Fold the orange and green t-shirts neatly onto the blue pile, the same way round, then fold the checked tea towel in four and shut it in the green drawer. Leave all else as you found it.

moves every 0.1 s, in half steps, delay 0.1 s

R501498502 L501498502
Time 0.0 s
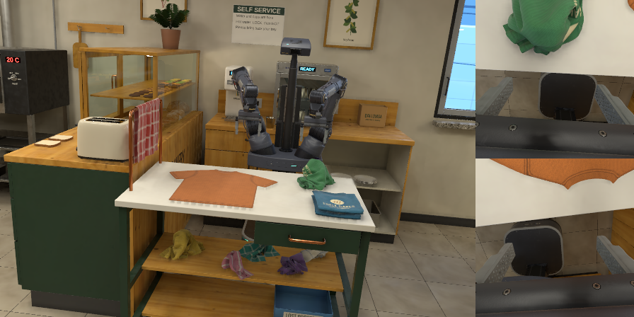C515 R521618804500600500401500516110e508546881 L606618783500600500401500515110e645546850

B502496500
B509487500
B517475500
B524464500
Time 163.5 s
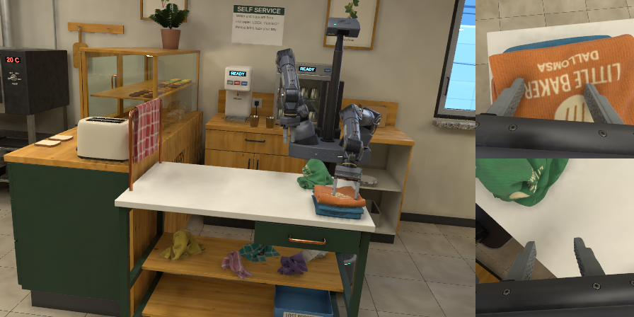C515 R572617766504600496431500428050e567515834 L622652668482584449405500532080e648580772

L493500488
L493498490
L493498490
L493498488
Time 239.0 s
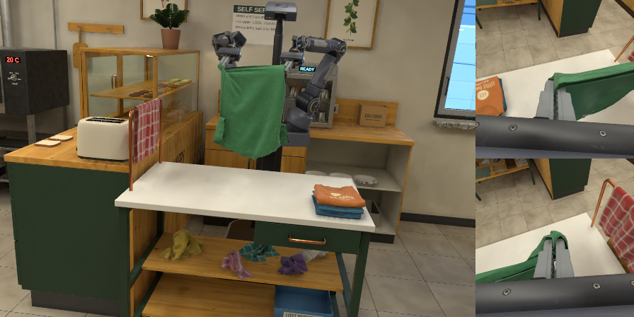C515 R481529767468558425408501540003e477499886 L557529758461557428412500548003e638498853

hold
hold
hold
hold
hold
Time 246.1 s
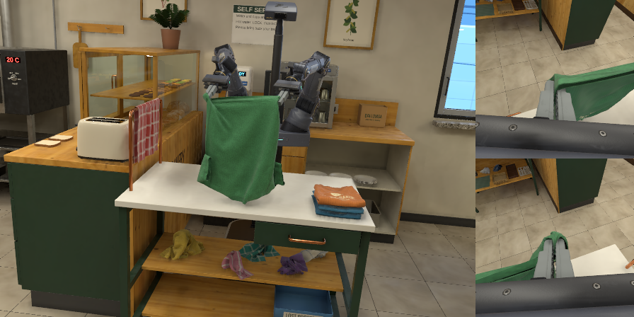C515 R470558691467554423408501540003e484514814 L545558682458554427414500550003e605516794

R506546552507508498500 L513544549507504496500
R507546554509508498500 L514544554507504496500
R505546554509508498500 L512542553506504495500
R505548554509510498500 L512546553506504495500
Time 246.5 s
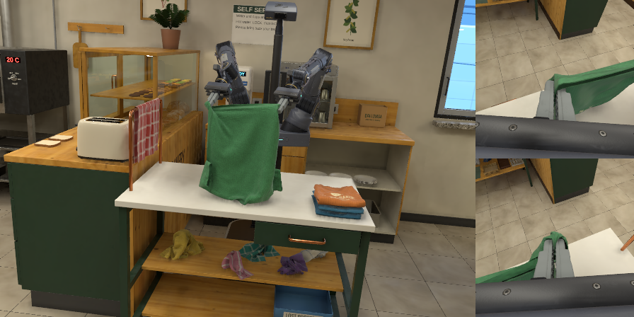C515 R472569703464560428411501545003e486509820 L546569693457560432415500553003e609511800

R505546554507510498500 L514546554507504496500
R505544554507508496500 L514546552507504496500
R505546556509508496500 L514546554507504496500
R506550558509510496500 L513548558508504494500
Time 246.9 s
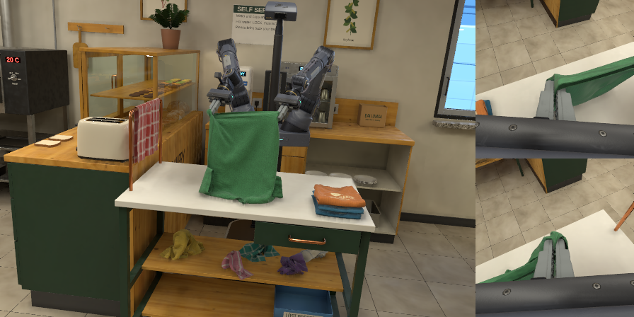C515 R473577712463564432413501549003e487507823 L548578703457564436417500556003e611509802

R506552560509510496500 L514552560508506494500
R508554560510510495500 L513554562508506494500
R507558562512510493500 L513556562509506492500
R505556562512510495500 L512554560510506493500
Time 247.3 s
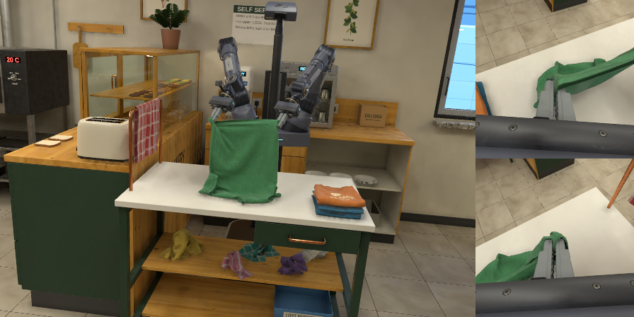C515 R475589725462570439416501554003e488505826 L550589715458569442419500559003e613507805

R505556562510512495500 L511556562510506493500
R508554560510512495500e499502498 L513554562509506492500
R507554562510510495500 L513554564509506492500
R505556564510510495500 L513556564510506493500
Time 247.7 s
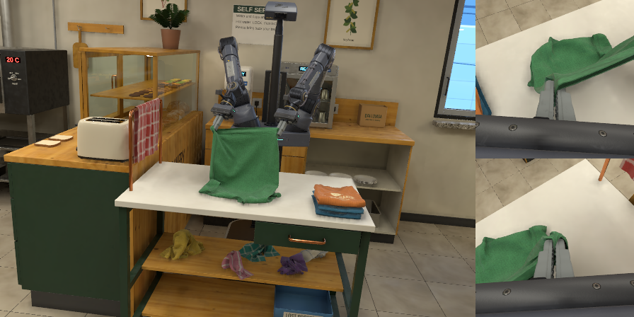C515 R477601737461576448420501560003e488504826 L552601728459576449422501563003e613506806

R507554562510510495500 L511556562510506493500
R508554560512510493500 L511554562509508492500
R508554560513510491500 L511554563509508490500
R508552560511510491500 L511552563511508491500
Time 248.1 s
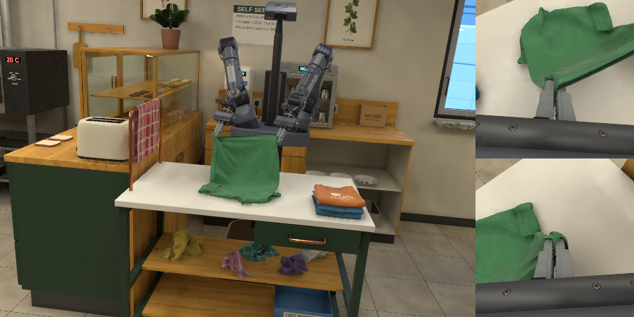C515 R479613750463582456424501566003e489505826 L554613740462582457426500567003e611506806

R508552560511510491500 L511552562511508491500
R507554562511510491500 L513552562512508489500
R506552560511510491500 L511550562510508488500
R505554562511510491500 L509550563509508490500
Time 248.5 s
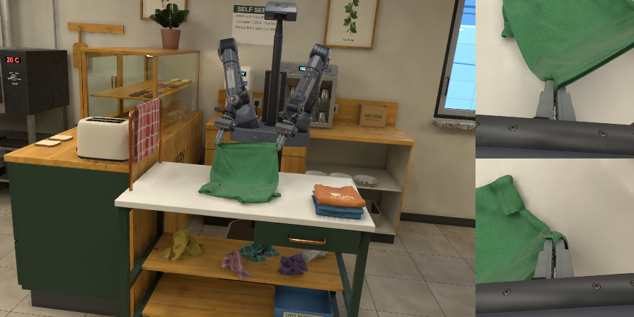C515 R481624763467588465429501571003e488506823 L557625753466588466430501571003e606507805

R507554562511510491500 L509552561511508491500
R509554563511510491500 L511552562512510489500
R508552560511510491500 L509550561512510489500
R505546556509510490500 L509544555509508490500
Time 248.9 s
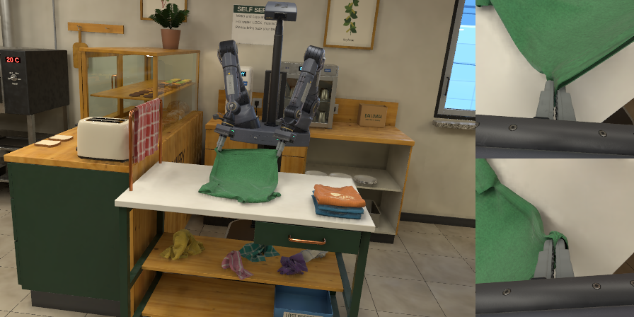C515 R483637778472593476435501576003e489510818 L559638768472593476435500576003e596511801

R505538549509510490500 L509538548509508490500
R506534545509508490500 L508534544508510488500
R506534545509508490500 L510532545508510488500
R504532545507510490500 L508532544507508490500
